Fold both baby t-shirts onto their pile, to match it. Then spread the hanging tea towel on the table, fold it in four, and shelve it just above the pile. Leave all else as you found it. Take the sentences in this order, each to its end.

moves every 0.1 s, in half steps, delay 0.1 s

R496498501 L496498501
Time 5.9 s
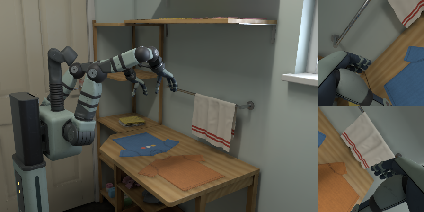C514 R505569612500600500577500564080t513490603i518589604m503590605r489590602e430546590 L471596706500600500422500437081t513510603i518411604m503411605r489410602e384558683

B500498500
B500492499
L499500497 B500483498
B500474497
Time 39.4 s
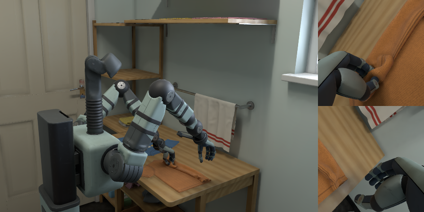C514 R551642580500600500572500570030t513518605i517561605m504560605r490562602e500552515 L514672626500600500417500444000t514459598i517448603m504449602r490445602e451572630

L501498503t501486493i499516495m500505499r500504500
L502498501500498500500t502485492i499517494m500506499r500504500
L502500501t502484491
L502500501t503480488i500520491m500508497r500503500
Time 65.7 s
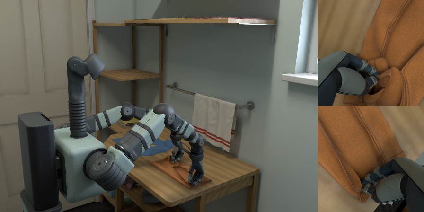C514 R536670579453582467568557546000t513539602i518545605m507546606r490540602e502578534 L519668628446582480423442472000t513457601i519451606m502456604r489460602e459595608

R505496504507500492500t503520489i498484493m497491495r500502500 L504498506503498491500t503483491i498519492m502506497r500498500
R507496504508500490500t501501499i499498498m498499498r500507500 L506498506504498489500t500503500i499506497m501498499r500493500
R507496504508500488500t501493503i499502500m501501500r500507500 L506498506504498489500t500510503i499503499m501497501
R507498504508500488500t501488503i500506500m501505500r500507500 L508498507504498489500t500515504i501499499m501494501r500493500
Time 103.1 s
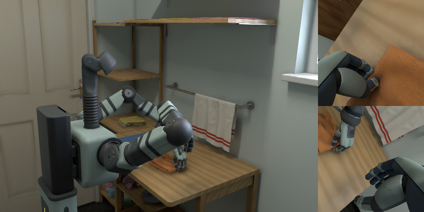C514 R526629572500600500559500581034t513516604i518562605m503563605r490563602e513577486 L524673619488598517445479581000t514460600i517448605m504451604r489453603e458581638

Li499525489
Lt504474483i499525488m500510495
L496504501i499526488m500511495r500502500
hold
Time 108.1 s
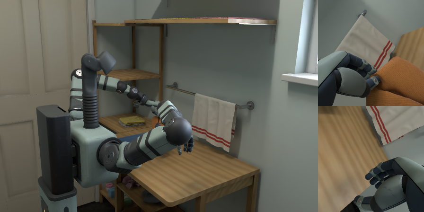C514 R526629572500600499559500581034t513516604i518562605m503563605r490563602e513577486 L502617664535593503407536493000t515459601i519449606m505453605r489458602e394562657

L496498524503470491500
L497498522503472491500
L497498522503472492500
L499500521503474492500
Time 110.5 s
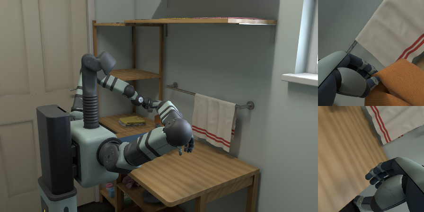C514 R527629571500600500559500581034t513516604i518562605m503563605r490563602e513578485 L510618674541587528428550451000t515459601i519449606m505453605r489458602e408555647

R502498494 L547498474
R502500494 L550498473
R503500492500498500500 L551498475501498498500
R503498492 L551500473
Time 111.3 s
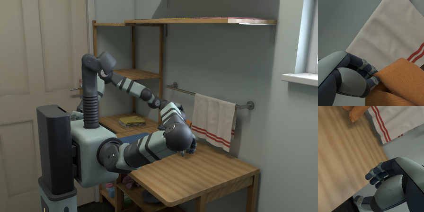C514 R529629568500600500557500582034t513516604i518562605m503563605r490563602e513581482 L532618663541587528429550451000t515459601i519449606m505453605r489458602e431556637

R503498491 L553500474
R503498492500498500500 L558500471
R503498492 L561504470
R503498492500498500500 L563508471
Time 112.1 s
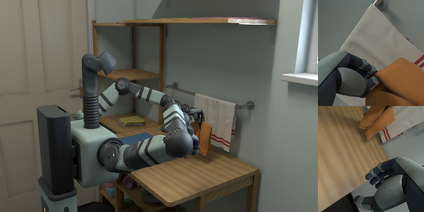C514 R531629564500600500555500584034t513516604i518562605m503563605r490563602e513584478 L559621650541587528428550451000t515459601i519449606m505453605r489458602e453568625

R503498492500498500500 L520518490
R503498492 L503520492501500498500
R503498492500498500500 L488524492501500496500
R503498492 L477528488501500496500
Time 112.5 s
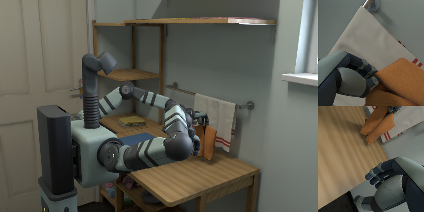C514 R533629563500600500554500584034t513516604i518562605m503563605r490563602e513586477 L563626648542586528429550451000t515459601i519449606m505453605r489458602e458573622

R503500492500498500500 L472530484501500496500
R503500491 L469530481501500496500
R503500491500498500500 L469530481503500497500
R503498492 L469530481
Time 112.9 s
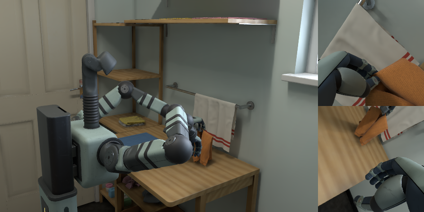C514 R534629561499600500552500585034t513516604i518562605m503563605r490563602e513588475 L557632644544585529430553452000t515459601i519449606m505453605r489458602e458572622

R502498494501496498500 L469530479501500496500
R502500494 L469528481501500496500e504504501
R503500492500498500500 L469526481503500497500e505508510
R503500492 L467526480e506512515
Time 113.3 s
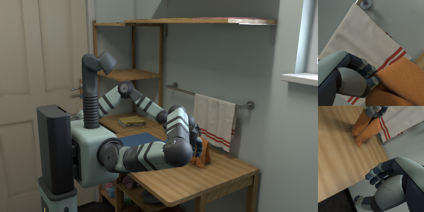C514 R535629559500600500551500586034t513516604i518562605m503563605r490563602e512590474 L551639640546584531431555453000t515459601i519449606m505453605r489458602e457571622

R503500492500498500500 L467528480501500496500e506512506
R503500492 L467526480501500496500e508510496
R503502492498498499500 L469526479503500497500e511510491
R502502494498498499500 L469524479503500497500e513516498
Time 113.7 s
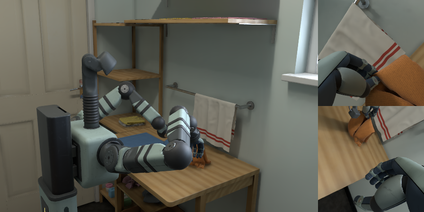C514 R536630557500600500550500587034t513516604i518562605m503563605r490563602e512592473 L545644636548582532432557454000t515459601i519449606m505453605r489458602e458573623

R502504494500498500500 L469526481503500497500e514522507
R500504494 L470526483501500496500e514522503
R500504494500498500500 L472524482501500496500e517520489
R500502494 L471522480503500497500e517518481
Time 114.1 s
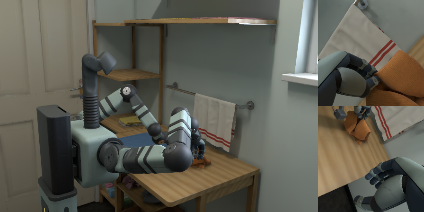C514 R537631556500600500549500587034t513516604i518562605m503563605r490563602e512593472 L539650632550580533434560455000t515459601i519449606m505453605r489458602e461576623

R502504494500498500500 L470522481503500497500
R502504494 L472522482501500496500
R501504496500498500500 L474522485501498496500
R501504496 L475520485503498497500e518528485
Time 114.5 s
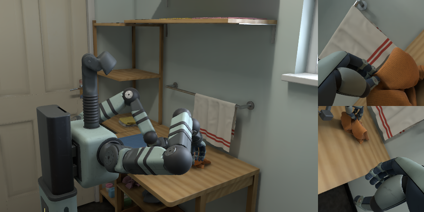C514 R538632555499600500547500588034t513516604i518562605m503563605r490563602e512595471 L533655628552579534435562455000t515459601i519449606m505453605r489458602e464580619

R499504496500498500500 L477518486503500497500e518532498
R499504496 L484512490e512522502
R499504496
R499502497501498498500
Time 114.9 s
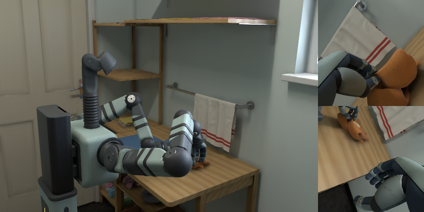C514 R539633554499600500546500589034t513516604i518562605m503563605r490563602e512597470 L530658625553577535436563456000t515459601i519449606m505453605r489458602e467585618

hold
hold
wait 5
L492502499499502502500
L486508497496506505500e493490502
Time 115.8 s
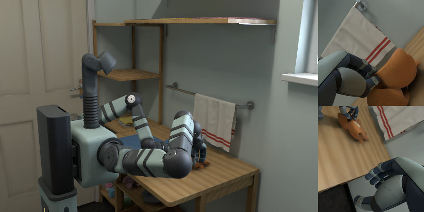C514 R539633553500600501546499589034t513516604i518562605m503563605r490563602e512598470 L530658625553577536436563456000t515459601i519449606m505453605r489458602e467585617

L482512496496508507500
L480514497495508509500
R497498501 L479516495494510511500
L480516495494510511500
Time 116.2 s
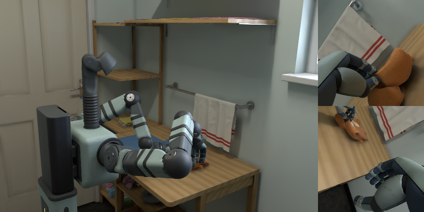C514 R539633553500600501546499589034t513516604i518562605m503563605r490563602e512598470 L527661624550581531431559458000t515459601i519449606m505453605r489458602e466583619

L480516495494510513500
L480516495494512513500
L483514494495510509500
L485514495496506507500
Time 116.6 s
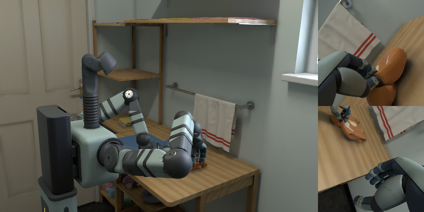C514 R539633553500600501546499589034t513516604i518562605m503563605r490563602e512598470 L523665623545586523423551461000t515459601i519449606m505453605r489458602e463581626

L487514494496506507500
L487512495496506507500
L489510496496506505500
L490508499498504506500
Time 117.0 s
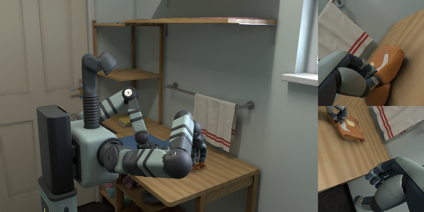C514 R539633553500600501546499589034t513516604i518562605m503563605r490563602e512598470 L521668622542589519419546464000t515459601i519449606m505453605r489458602e461581629

L492508497499504504500
L494504498499504504500
L496502499
hold
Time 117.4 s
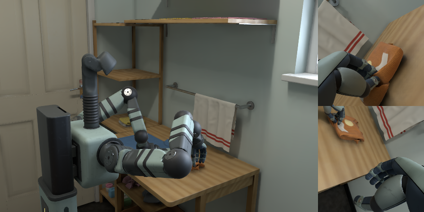C514 R539633553500600501546499589034t513516604i518562605m503563605r490563602e512598470 L520670621539590516416543466000t515459601i519449606m505453605r489458602e460580632

hold
hold
L496500501499500504500
L496500501498500506500t502479487i497523490m499509496r500499500
L496498499496502507500t500495498i498512496m499502499r500495500
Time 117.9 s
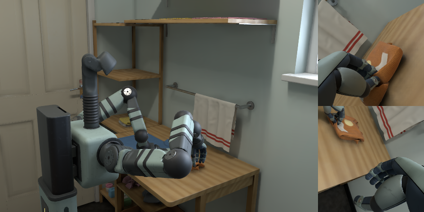C514 R539633553500600501546499589034t513516604i518562605m503563605r490563602e512598470 L520670621538591516416541466000t515459601i519449606m505453605r489458602e460580632

L496496499496502507500t498508503i498504499m499499500r500493500
L496496501497502508500t498515504i499498499m500494500r500490500
L494496500497502508500t498512504i499502499m500498500r500496500
L494496498496502507500t499513502i500497499m500496500r500496500
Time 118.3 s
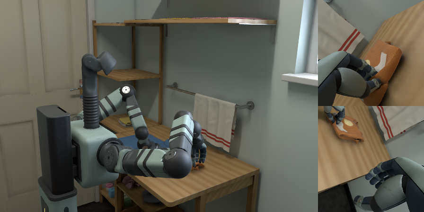C514 R539633554500600501546500589034t513516604i518562605m503563605r490563602e512598470 L519670621533593513413536466003t513466603i518450606m503451605r489451602e458578635

L494496498496500507500t500504500i500499500m500499500r500499500
L494496498497500508500t500504499i500496500m500496500r500496500
L494496498498502506500t500499499i500499500m500499500r500499500
L494494500498502506500t500502500i500496500m500496500r500496500
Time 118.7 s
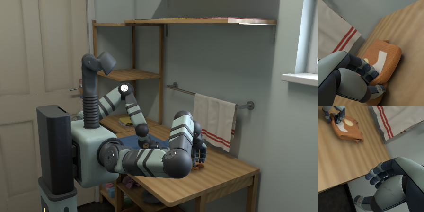C514 R539633554500600501546500589034t513516604i518562605m503563605r490563602e512598470 L518669621528595511411530466015t512475605i518448605m503448605r489448602e456577637

L493494502497502508500t500501500i500498500m500498500
L491490501497504508500t500505500i500495500m500495500r500494500
L489484502497508508500t500502500i500498500m500499500r500498500
L485474506497510508500t500504500i500496500m500496500r500496500
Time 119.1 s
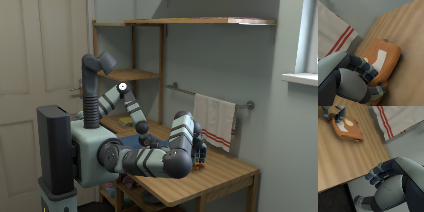C514 R539633553500600501546499589034t513516604i518562605m503563605r490563602e512598470 L517668621524597509409525467021t512477604i518444605m503444605r489444602e453575639

L482466511497510508500t500501500i500498500m500499500r500499500
L479462512497508508500t500504500i500495500m500495500r500496500
L481462512496508507500t500504500i500496500r501496500
L480466514497508503500
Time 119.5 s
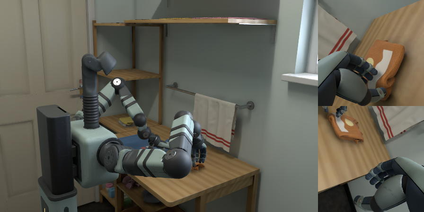C514 R539633554500600501546500589034t513516604i518562605m503563605r490563602e512598470 L514662622519598506406519473027t512480604i518441605m503441605r489440602e445570645

L480470516499508502500
L478470516500506500500
L477470518500506500500
L476470521500506500500
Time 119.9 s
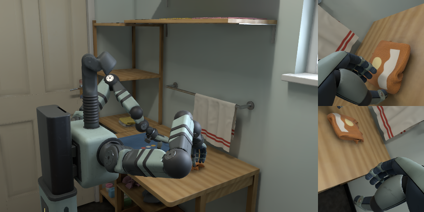C514 R539633554500600501546499589034t513516604i518562605m503563605r490563602e512598470 L510655625517598504404518478033t512483604i518438605m503438605r490437602e435567650

L475470523500506500500
L474470525500506500500
L476472526500504500500
L484482516
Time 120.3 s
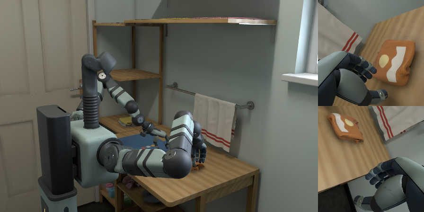C514 R539633554500600501546499589034t513516604i518562605m503563605r490563602e512598470 L505649630517598503403518483034t512484604i518438605m503438605r490437602e424566655

hold
hold
hold
R496506518 L500502500
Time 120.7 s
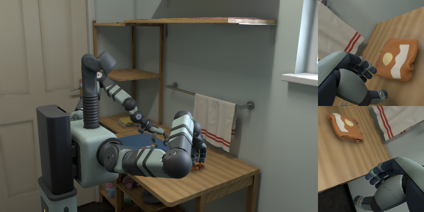C514 R539633554500600501546499589034t513516604i518562605m503563605r490563602e512598470 L503647632517598503403518484034t512484604i518438605m503438605r490437602e420565657

R491512537503498499500 L504506499501500498500
R491518550505496498500 L507510498
R493520552505496498500 L510512497499500496500
R491522556508494496500 L510512497
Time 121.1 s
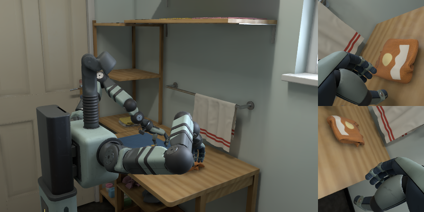C514 R538636560501600502544498590034t513516604i518562605m503563605r490563602e514595473 L505648632518598503403518484034t512484604i518438605m503438605r490437602e422566656

R489522562508494496500 L508514496501498496500
R489524562508494496500 L510512495501498496500e523512501
R491526563510494497500 L510514495501498496500
R491526563510494497500 L510514497502498494500
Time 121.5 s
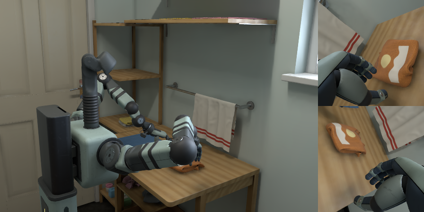C514 R537641573503600507541493591034t513516604i518562605m503563605r490563602e518591480 L507651631520598504404521483034t512484604i518438605m503438605r490437602e426568656

R491526563510494495500 L508514496500498494500
R491528558510494495500 L506514496500500494500
R489528556510494495500 L505514498501500496500
R489526551508492496500 L505512498
